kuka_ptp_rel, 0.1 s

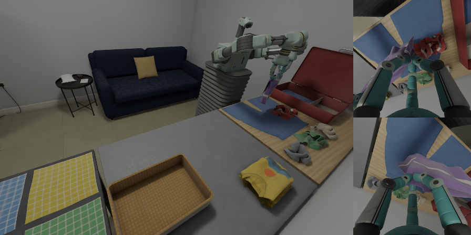R joints 119 24 -95 91 -104 119 115, 481 -92 1140, 0 0 -100, -3 100 0, 2, tips 0 -6 148, 8 6 148, -8 6 148. L joints 108 31 -74 105 -123 142 116, 429 132 1140, 0 0 -100, -3 100 0, 2, tips 0 8 147, 8 -6 148, -8 -4 149. Torso joints 342. Base. Camera 972 -1214 1492, -65 45 -61, 51 85 8

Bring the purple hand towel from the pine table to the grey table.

R: GRIP(46.4)
L: GRIP(48.6)
